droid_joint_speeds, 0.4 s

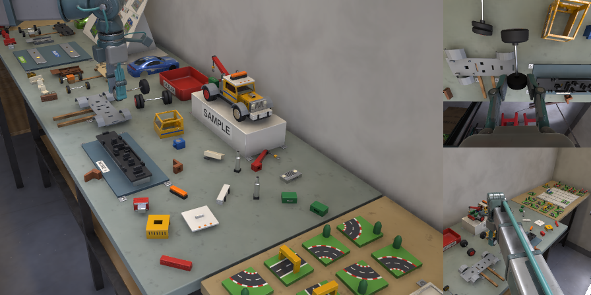R joints 28 93 120 94 0 -93 -36, 642 -317 108, 0 0 -100, 14 -99 0, 38. Torso joints 609. Base. Camera 386 -1425 620, 39 76 -53, 89 -45 1

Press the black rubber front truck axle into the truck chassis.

[0.39, -0.01, 0.041, 0.044, 0.00, 0.01, -0.36, 0.61, 0.000, 0.000, 0.000, 0.000]
